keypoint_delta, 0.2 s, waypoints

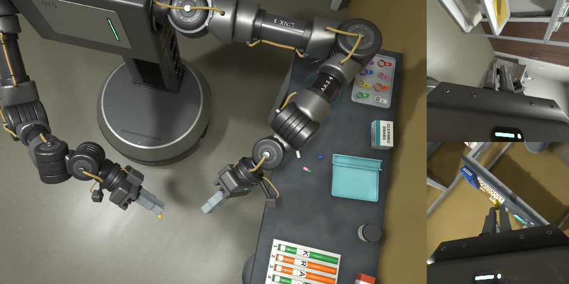R -139 967 87, 76 44 -48, -3 76 64, 9. L -11 927 82, -67 51 -54, -51 -85 -17, 9. Camera 1085, 0 97 26, 100 0 0

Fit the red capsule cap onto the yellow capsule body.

R507502509498504500500496496 L472530491502492494491487498
